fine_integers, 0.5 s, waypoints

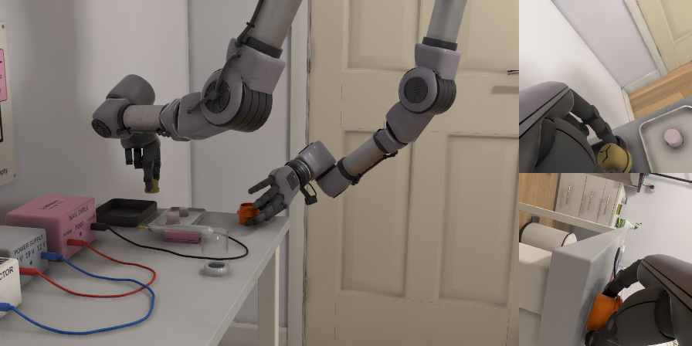R 352 72 17, 55 73 -41, -79 62 4, 68, tips 20 37 125, 24 86 126, 5 153 102, -20 145 97, -43 116 92. L 510 203 82, -1 -1 -100, -70 71 0, 11, tips 14 -27 124, 22 -63 125, 5 -44 63, -12 -42 56, -27 -39 52. Base. Camera -679 1114 455, 67 -70 -23, -72 -69 0
35234,7164,1732,-8706,18533,6167,6803,1984,3654,12516,2404,8603,12579,500,15310,10182,-2010,14461,9742,-4293,11629,9222,51037,20332,8220,11859,-29005,58,1088,1409,-2743,12360,2188,-6310,12536,500,-4352,6339,-1166,-4173,5649,-2748,-3896,5186,0,0,0

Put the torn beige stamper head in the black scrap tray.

35184,7210,1700,-8760,18618,6127,5387,2229,5548,11895,2239,6625,12409,500,15247,10236,-1976,14461,9747,-4342,11705,9136,54858,23241,5336,13473,-28375,27,0,1592,-3760,12144,2102,-5261,12174,500,-4554,6263,-1165,-4270,5561,-2724,-3904,5174,-34,-9,3
